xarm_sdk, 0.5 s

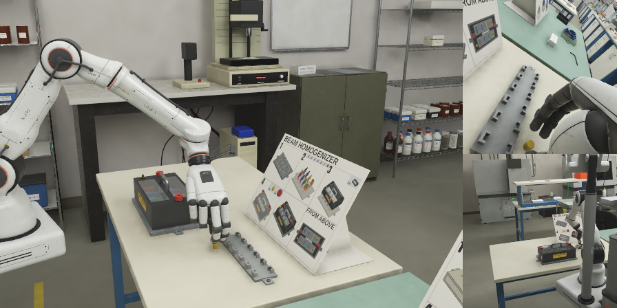R 527 -362 47, 0 0 -100, -34 -94 0, 30, tips 21 41 177, 33 92 178, 9 92 178, -14 57 94, -30 56 85. Camera -135 -1315 625, 58 76 -29, 80 -60 0
arm.set_servo_cartesian([527.2, -362.2, 47.0, 179.8, -0.3, -19.9])
arm.set_gripper_position(185)
arm.move_thumb(21.3, 41.2, 176.7)
arm.move_index(33.2, 92.5, 177.6)
arm.move_middle(9.4, 91.8, 178.0)
arm.move_ring(-13.8, 56.8, 93.9)
arm.move_little(-30.4, 55.6, 84.8)

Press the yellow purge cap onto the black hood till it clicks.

arm.set_servo_cartesian([526.5, -362.8, 18.5, 179.8, -0.2, -19.9])
arm.set_gripper_position(173)
arm.move_thumb(21.4, 42.1, 176.5)
arm.move_index(33.2, 91.5, 177.6)
arm.move_middle(8.4, 91.3, 178.0)
arm.move_ring(-14.8, 56.8, 93.9)
arm.move_little(-29.9, 55.6, 85.0)
